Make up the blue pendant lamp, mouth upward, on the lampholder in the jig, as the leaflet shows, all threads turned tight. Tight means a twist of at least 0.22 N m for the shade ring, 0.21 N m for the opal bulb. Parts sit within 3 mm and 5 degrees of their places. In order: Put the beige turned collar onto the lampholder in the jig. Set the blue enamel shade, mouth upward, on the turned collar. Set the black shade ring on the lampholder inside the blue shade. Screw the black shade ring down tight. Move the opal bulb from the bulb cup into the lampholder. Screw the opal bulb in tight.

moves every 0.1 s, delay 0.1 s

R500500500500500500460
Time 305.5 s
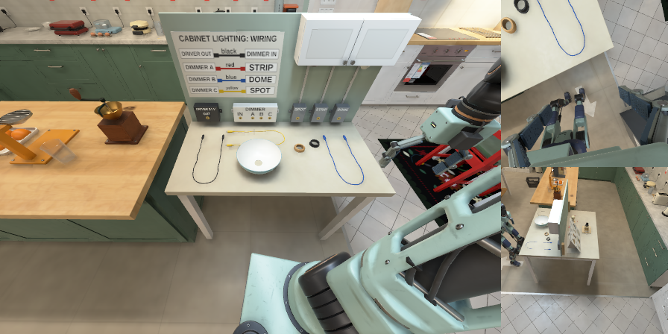C551 R618596329500600499598500481138e561501269 E510551

R497494504500500500460
R493486510501501499460
R484490520503502498460
R475503532504503498466
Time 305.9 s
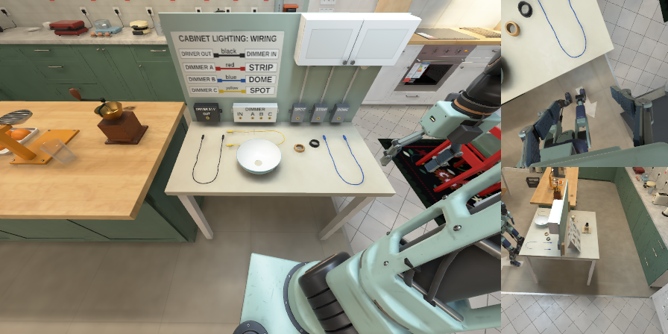C551 R616592333501600501598499480106e560501269 E510551

R470515539505504498500
R470520541506504497500
R470522539507505497500
R470523538508505497500
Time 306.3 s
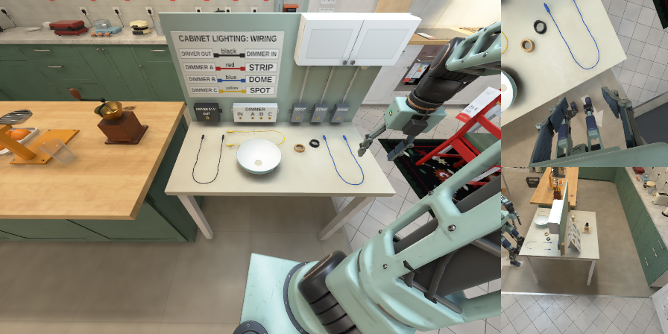C551 R603599349506600508597496474080e558501272 E510551

R471524538508505497500
R471525538508505497500
R471525537509506497500
R471525538509506497500
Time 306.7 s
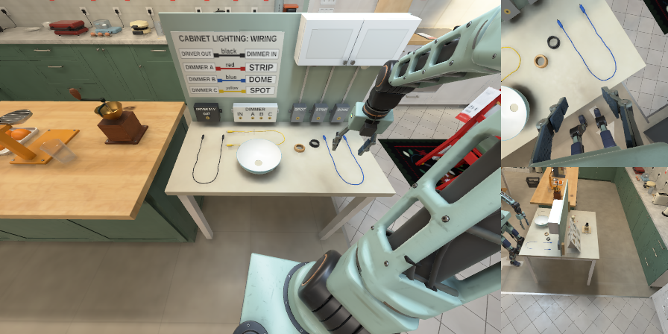C551 R591610366512598518594495466080e558503278 E510551

R472526537509505497500
R473527537509505498500
R473527537509505498500
R473528538508505498500e490514533
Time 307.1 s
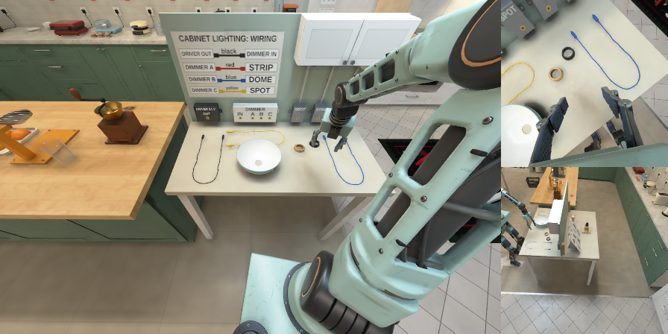C551 R578622383518594530590496458080e557506289 E510551

R475528537508504498500e486516535
R476530537508504498500e479519537
R479530535507504498500e475521536
R483531534506503498500e475524535
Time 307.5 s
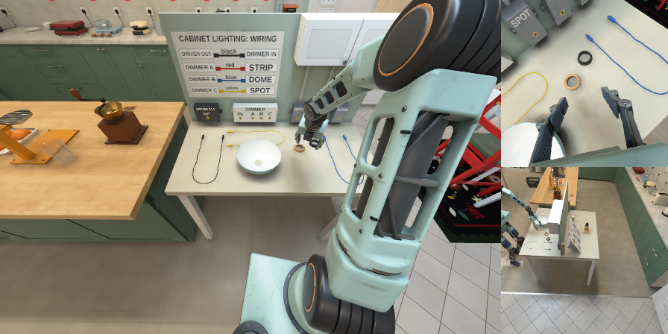C551 R567634400523589539587499451080e550513305 E510551

R492528527505502498500
R500522517
R504513509
R504505503
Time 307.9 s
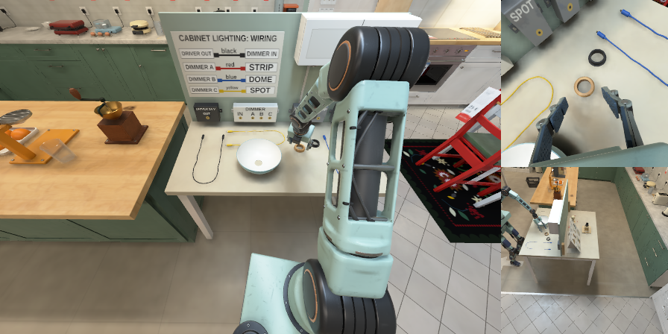C551 R564645410525587542586500449080e542523317 E510551

hold
hold
hold
hold
R504506506
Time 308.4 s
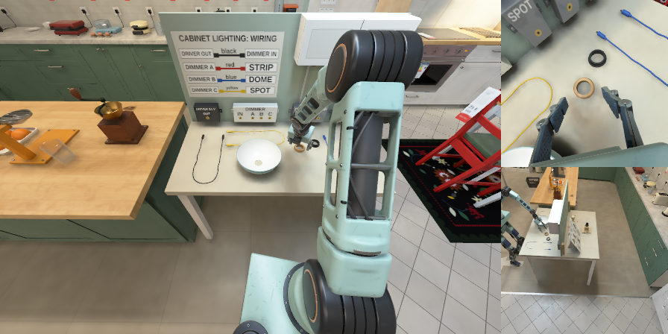C551 R564646410525587543586500449080e542524319 E510551

R507512512
R508517514500501500500
R508517512
R506516510
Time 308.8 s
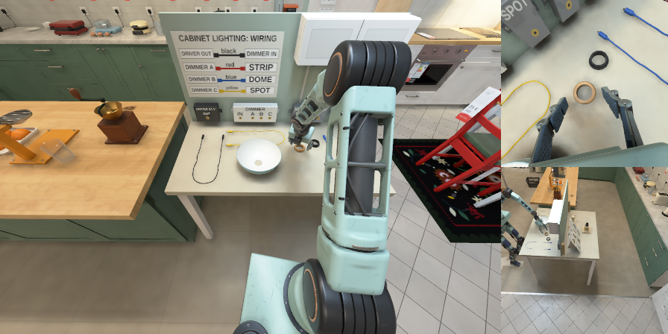C551 R566651414526587542586500449080e543528323 E510551

R505515508
R503509505
hold
hold
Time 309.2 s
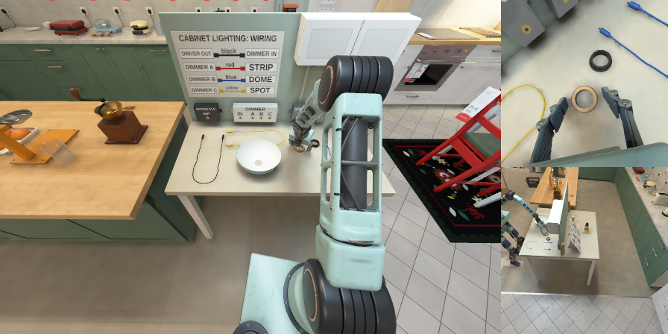C551 R569657418526587542586500448080e544534327 E510551

hold
R500500500500500500470
hold
hold
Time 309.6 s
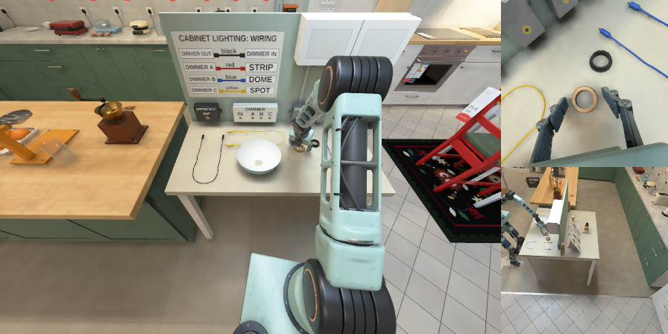C551 R569656418526587543586500448079e544534327 E510551

hold
hold
hold
hold
R500500500500500500491
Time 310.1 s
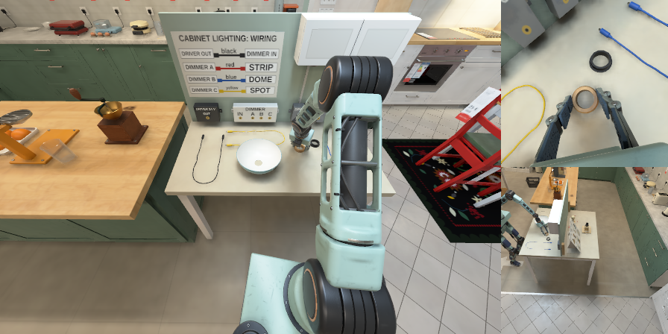C551 R569656418526587543586500448055e544534327 E510551

hold
hold
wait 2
R500487493500499500500
R499473486500498500500
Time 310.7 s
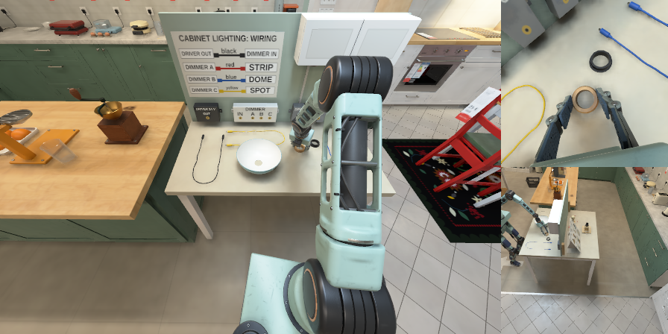C551 R569656417526587543586500449055e544534327 E510551

R498460480500496501500
R496455478500495501500
R493452478499494500500
R490451479499493500500
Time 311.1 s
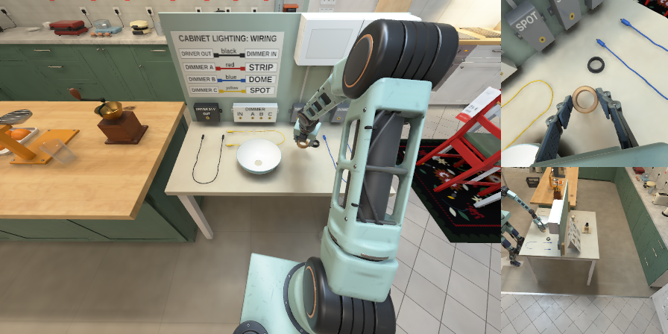C551 R567638409523586545589501454055e547521315 E510551

R487451480499492501500
R485452481499492501500
R482452482499492500500
R479452482499492500500
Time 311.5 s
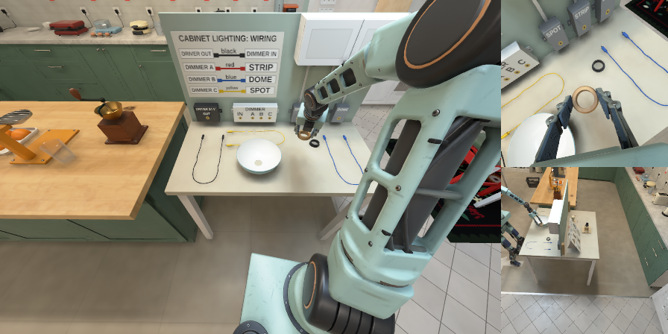C551 R561617400517587547594500465055e550509297 E510551

R477453481500492501500
R477456480500492501500
R476461478500493500500
R476468477500495500500
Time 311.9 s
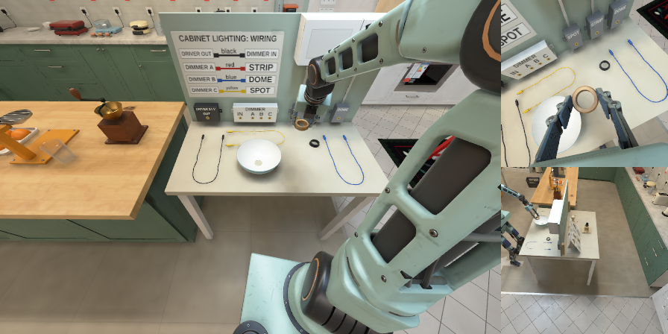C551 R552597391511587549597501476055e547501280 E510551

R480479479499496500500
R485490483
R492497491
hold
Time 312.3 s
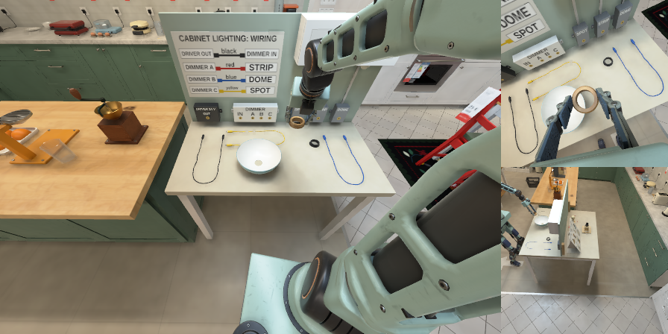C551 R544589382509587549598500480055e540498267 E510551

hold
hold
hold
E502500
E518498
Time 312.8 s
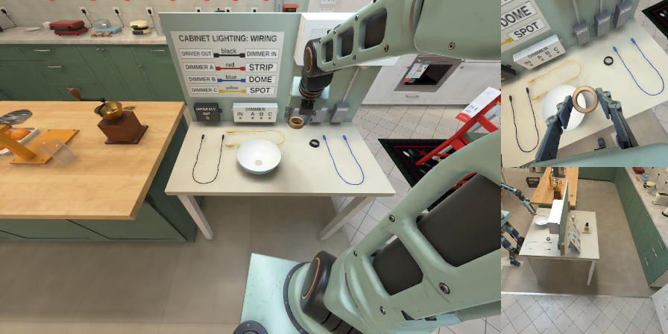C551 R544589382509587548598500481055e540498267 E510551

E548495
E581491
E605489
E612488
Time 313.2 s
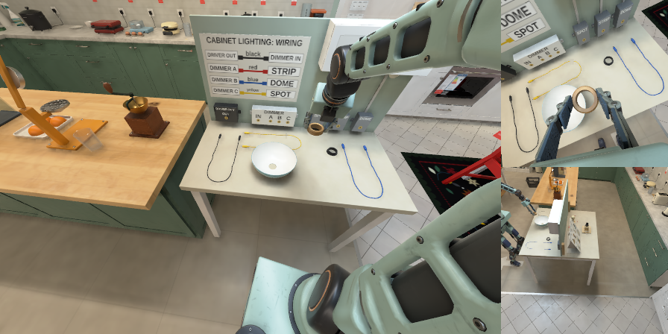C550 R567590373517587546594500465055e545498259 E520550

E599490
E569493
hold
hold
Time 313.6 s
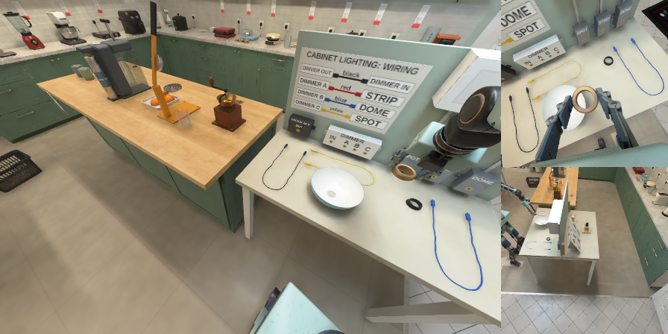C547 R620591330535587535570500428055e551499237 E545547

hold
hold
hold
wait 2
B501499498
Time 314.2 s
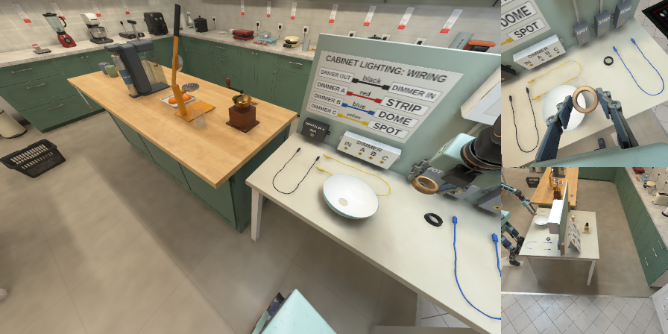C547 R625591324537587533566500425055e551499234 E548547

B503496492
B505491483
R501500500501499500500 B508486474
B511481466
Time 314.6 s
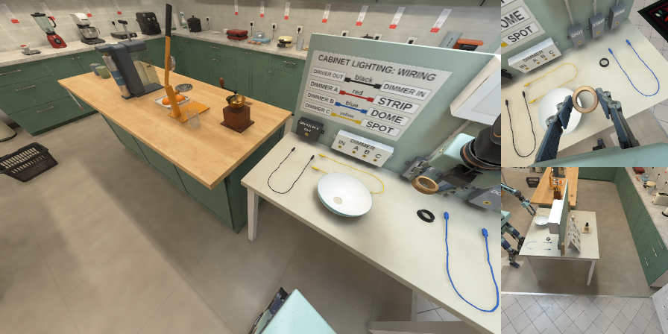C547 R625591323537587533566500425055e551499235 E548547

B513477459
B514474453
B516471446
B518468441
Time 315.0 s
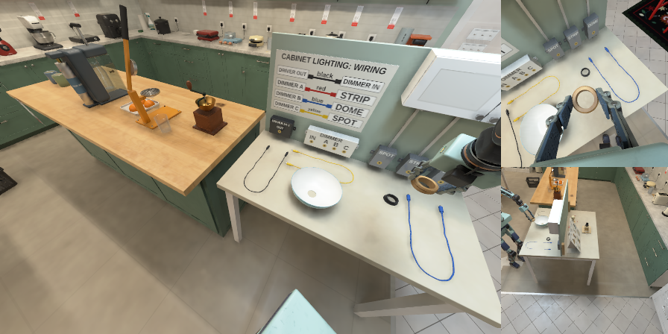C547 R625591324537587534566501425055e549499235 E548547

B519466438
B519464434
R500500499 B520462431
B520462430
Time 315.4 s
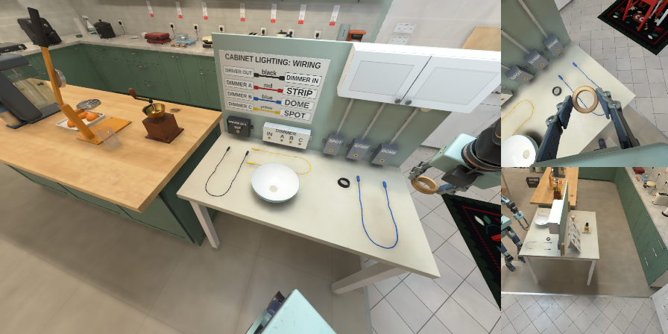C547 R625591324537587534566501425055e549499235 E548547

B521461429
B521462431
B520463434
B519465436
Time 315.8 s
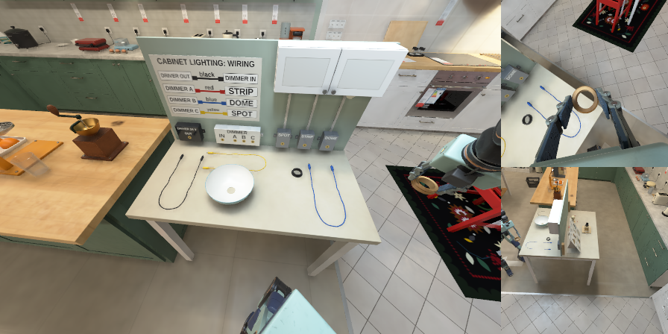C547 R625591323536587534567501425055e548499235 E548547

B517467439
B516470444
B515473450
B514477457
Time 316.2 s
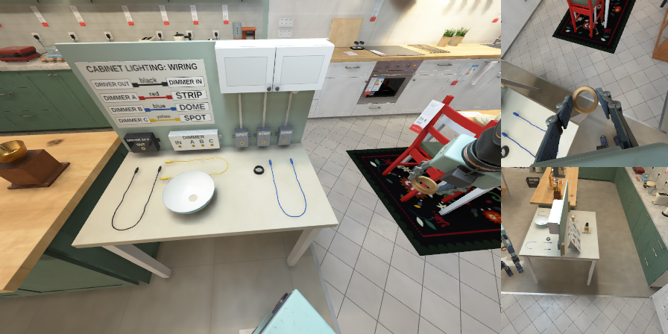C547 R625591324536587534567501425055e549499235 E548547

B512480463
B509484471
B506489479
B504494488
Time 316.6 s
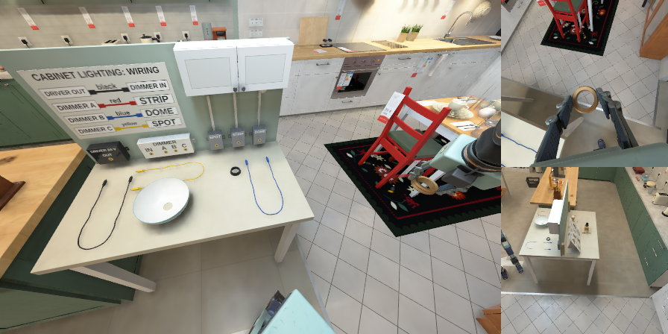C547 R625591324536587534567501425055e550499235 E548547

B502497496
B505498501
B512496504
B520492506
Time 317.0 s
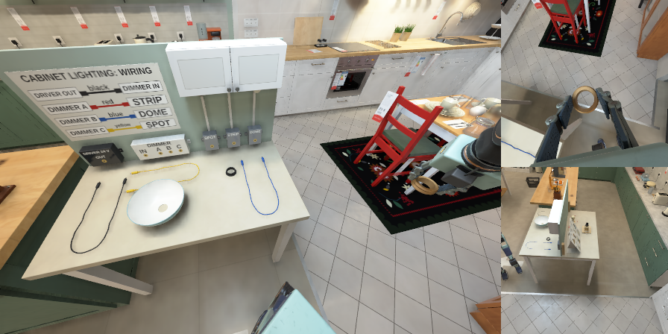C547 R625590324537587534566501425055e551499234 E548547

B528488509
B536485511
B542483513
B548481515
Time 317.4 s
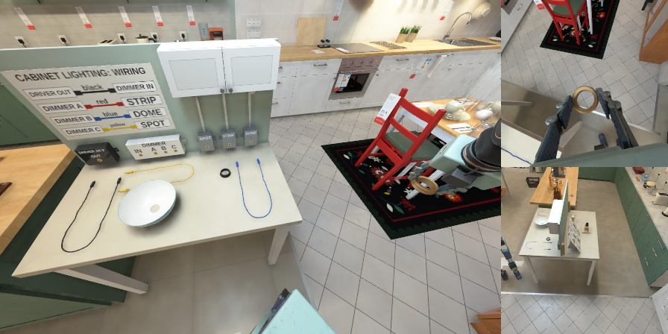C547 R625591323537587534566501425055e549499233 E548547

B553479517
B557478518
B560477519
B562475519
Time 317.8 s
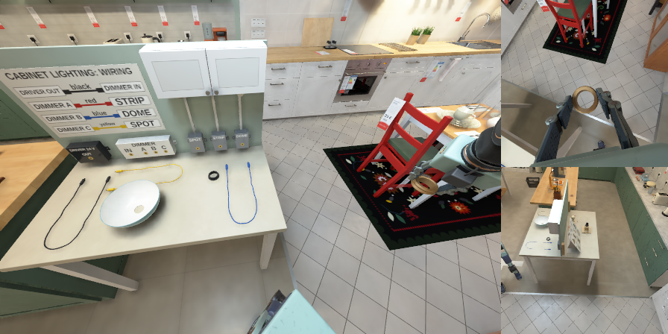C547 R625591323537587534566501425055e548499233 E548547

B563475520
R500500500 B564475520
B565475520
B563476520
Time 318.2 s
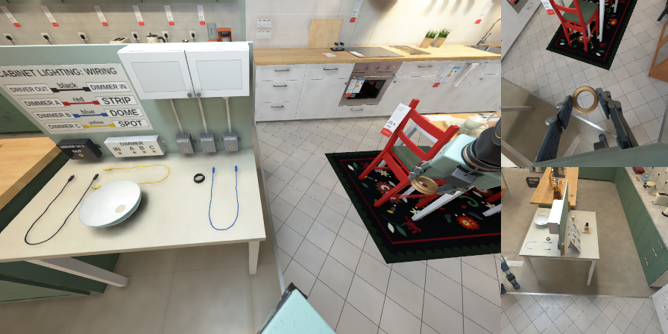C547 R625591324537587534566501425055e548499233 E548547

B558477519
B554478517
B550480516
B545482514
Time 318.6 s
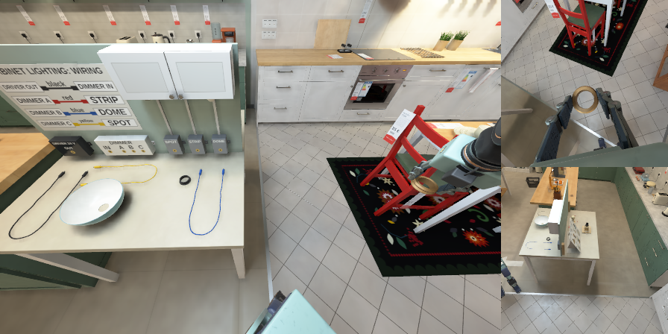C547 R625591324537587534566501425055e548499233 E548547

B539485512
B532487510
B524490508
B517493505
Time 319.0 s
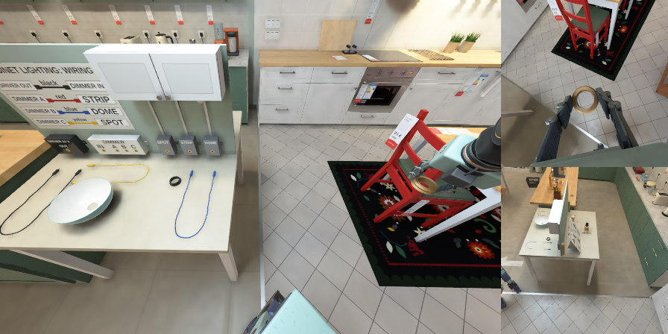C547 R625591323537587533566501425055e550499234 E548547

B509497503
hold
B504501503
B510502506
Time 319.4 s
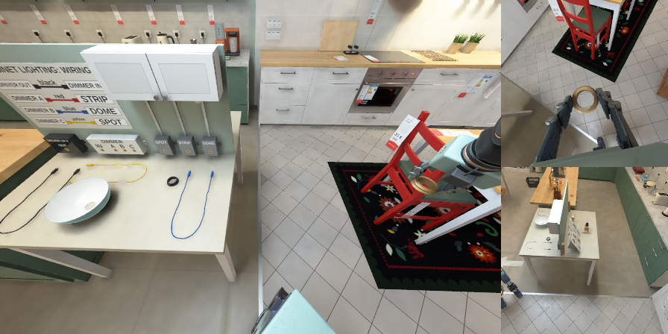C547 R625591324537587534566501425055e551499234 E548547

B516503509
B521504512
B526505515
B531506518
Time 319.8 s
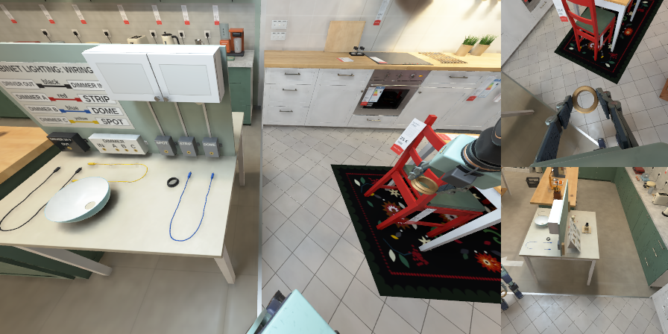C547 R625591324537587534566501425055e550499233 E548547

B536507521
B540508524
B544509526
B548509528
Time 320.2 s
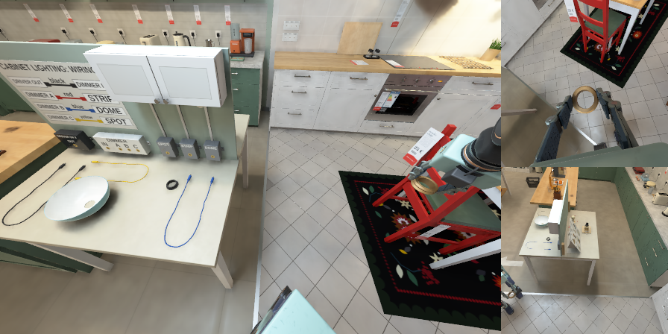C547 R625591324537587534566501425055e550499232 E548547

B551510531
B556512533
B559513535
B561513536
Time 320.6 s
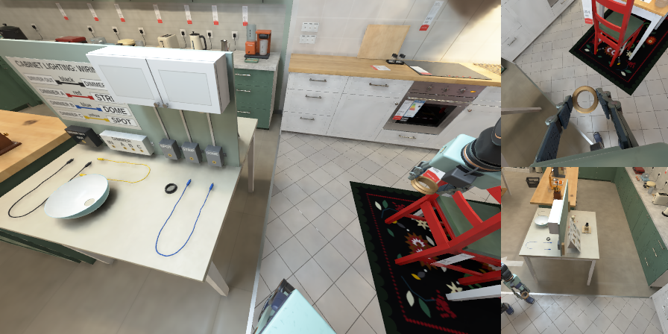C547 R625591324537587534566501425055e549499231 E548547

B563513538
B566514539
B568515541
B569515541
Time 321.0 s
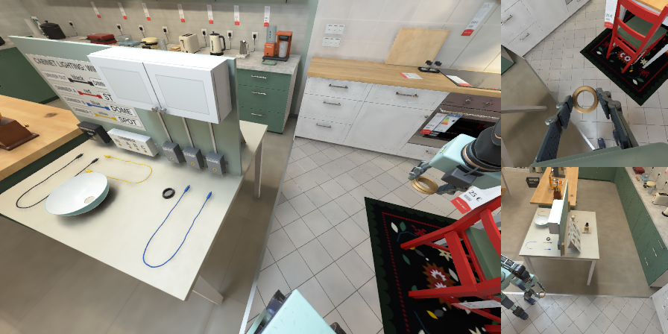C547 R625591323537587534566501425055e549499231 E548547

B571516542
B571516542
B572516543
B571515542
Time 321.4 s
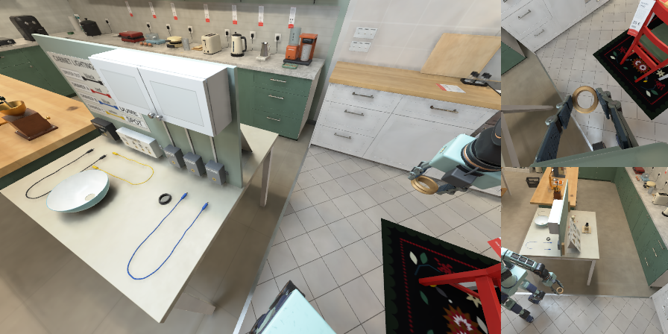C547 R625591324537587534566501425055e549499231 E548547

B570515542
B570515542
B569515541
B567515540
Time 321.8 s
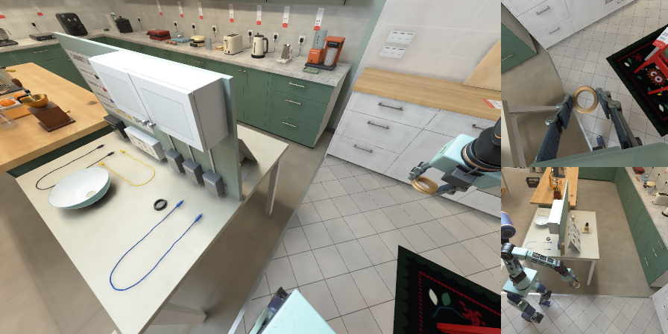C547 R625591323537587533566501425055e549499231 E548547

B566515539
B563514538
B561513536
B557512534
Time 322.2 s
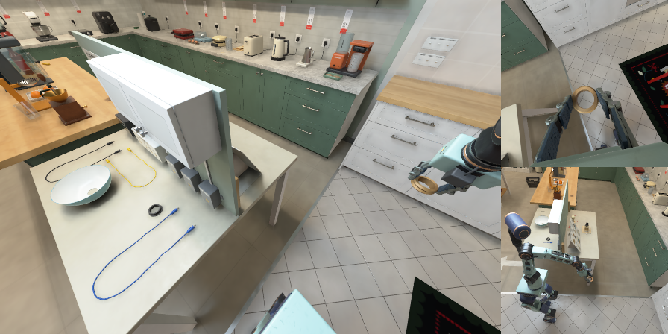C547 R625591323537587533566501425055e549499231 E548547

B555511533
B551510531
B547509528
B543509525
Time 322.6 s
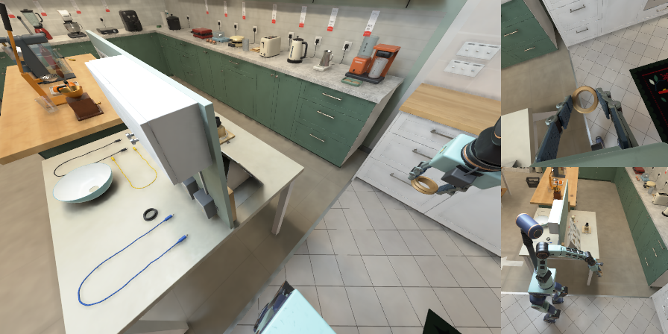C547 R625591323537587533566501425055e549499232 E548547

B538508522
B534507520
B529505517
B524504515
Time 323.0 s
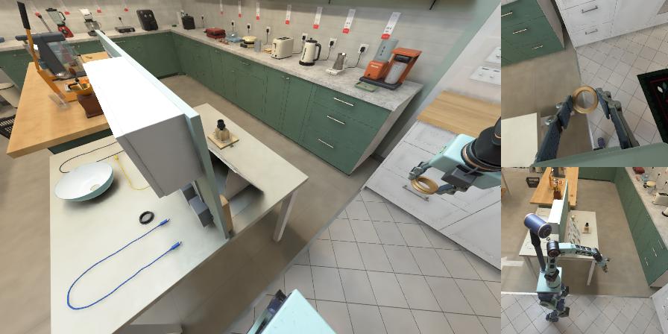C547 R625591324537587533566501425055e550499233 E548547

B519504512
B514503508
B509502505
hold
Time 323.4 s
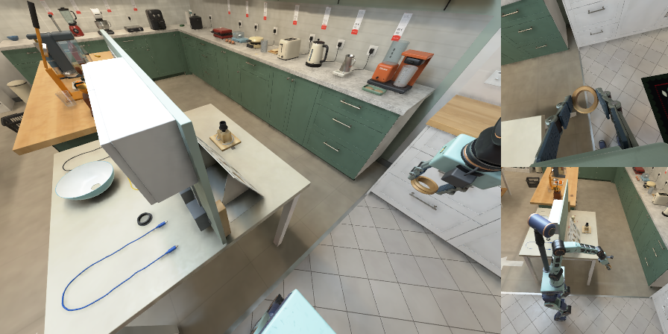C547 R625591323537587533566501425055e551499233 E548547

hold
hold
hold
hold
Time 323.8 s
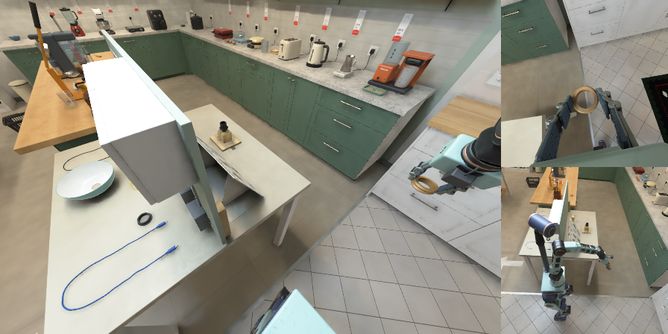C547 R625591324537587534566501425055e551499234 E548547

B502500502
B509502508
B520505518
B532508529
B542511538
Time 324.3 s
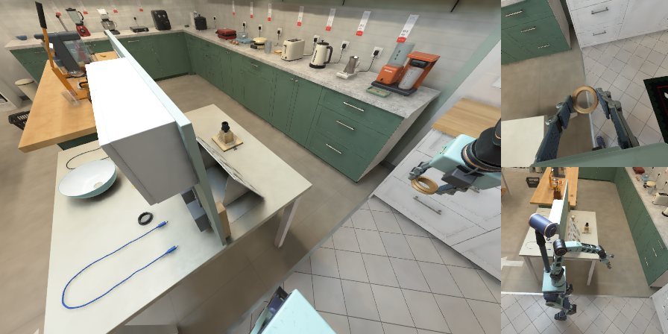C547 R625590324537586534566501425055e551499235 E548547

B550513545
B556515551
B560516554
B562517557
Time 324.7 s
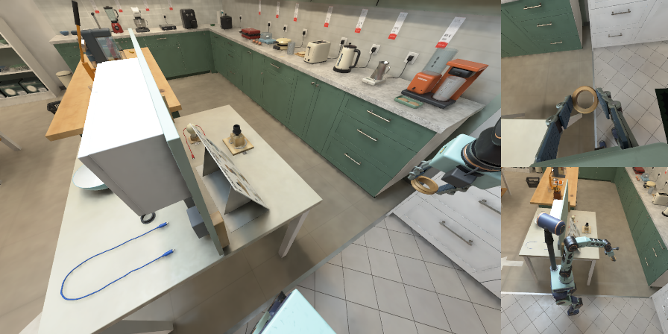C547 R625591324537587534566501425055e551499234 E548547

B563517558
B560517555
B556516551
B550514546
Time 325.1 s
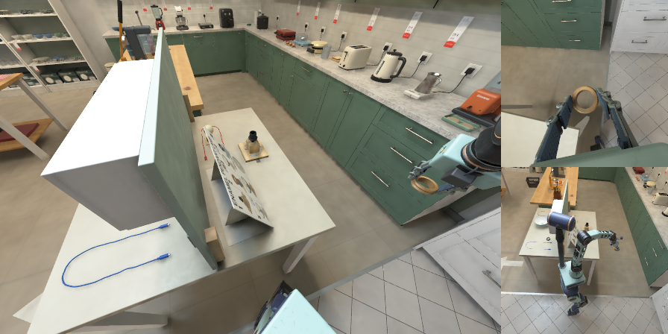C547 R625591324537587533566501425055e551499234 E548547

B542511539
B534508531
B523505521
B512503512
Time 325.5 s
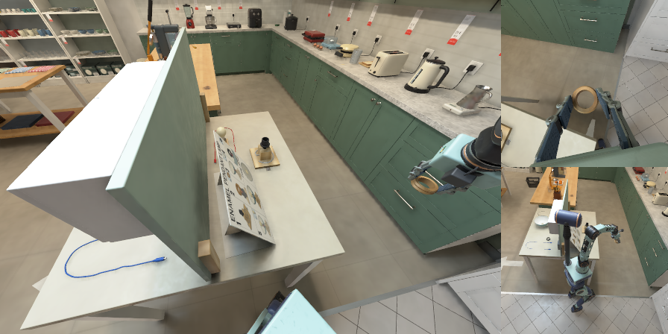C547 R625591323537587533566501425055e551499234 E548547

hold
hold
hold
hold
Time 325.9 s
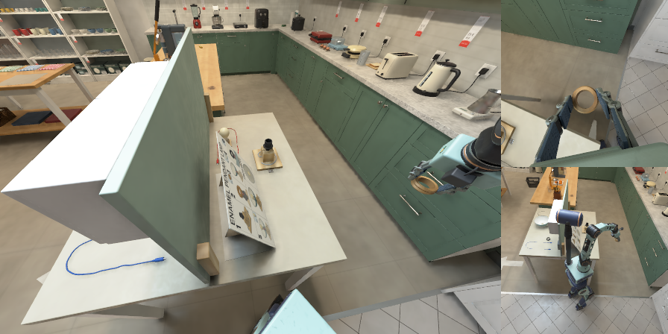C547 R625591324537587534566501425055e551499234 E548547

hold
hold
R496489504
R489480510500499500500
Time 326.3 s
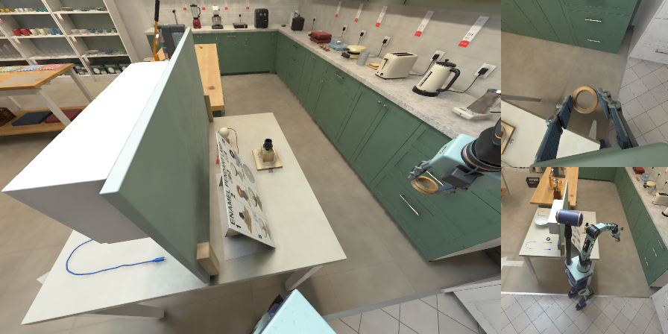C547 R625590324537587534566501425055e551499234 E548547

R476484522500497500500
R466494533500496500500
R462502537499495500500
R461504538499495501500
